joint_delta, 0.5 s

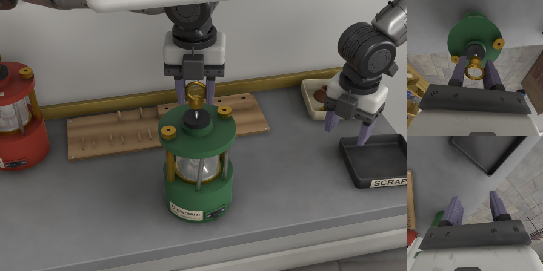R joints 43 57 -124 119 16 -54 -32, 150 -289 130, 0 1 -100, -76 -65 0, 55. L joints 47 14 -112 126 38 -92 -76, 161 1 252, 0 -1 -100, -26 -97 1, 36. Torso joints 644. Base. Camera -558 140 786, 74 -16 -65, -21 -98 0

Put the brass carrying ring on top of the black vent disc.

L493501492484490515494493 B500500500
